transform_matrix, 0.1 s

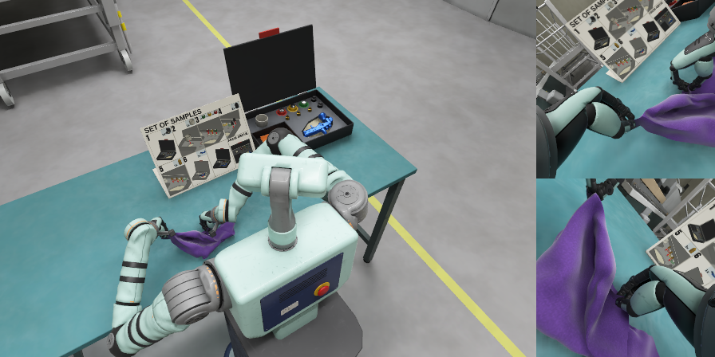R 424 63 11, -3 7 -100, 95 33 0, 0, tips 14 36 102, 18 47 104, 4 46 103. L 429 212 88, -5 -21 -98, -97 24 0, 0, tips 13 -35 103, 17 -47 105, 3 -44 103. Base. Camera -364 270 1180, 57 -34 -75, -51 -86 0
right matrix: -0.325 0.946 -0.027 0.424 0.943 0.326 0.072 0.063 0.077 -0.002 -0.997 0.011; gripper: 0.000; thumb: 0.014 0.036 0.102; index: 0.018 0.047 0.104; middle: 0.004 0.046 0.103
left matrix: -0.230 -0.972 -0.050 0.429 -0.949 0.236 -0.209 0.212 0.215 0.000 -0.977 0.088; gripper: 0.000; thumb: 0.013 -0.035 0.103; index: 0.017 -0.047 0.105; middle: 0.003 -0.044 0.103
base: 0.000 0.000 0.000

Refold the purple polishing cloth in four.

right matrix: -0.325 0.945 -0.031 0.423 0.943 0.326 0.071 0.062 0.077 -0.006 -0.997 0.008; thumb: 0.015 0.049 0.097; index: 0.017 0.036 0.100; middle: 0.004 0.044 0.103
left matrix: -0.230 -0.972 -0.051 0.429 -0.949 0.236 -0.208 0.212 0.214 0.000 -0.977 0.088; thumb: 0.014 -0.049 0.097; index: 0.017 -0.035 0.100; middle: 0.003 -0.042 0.102
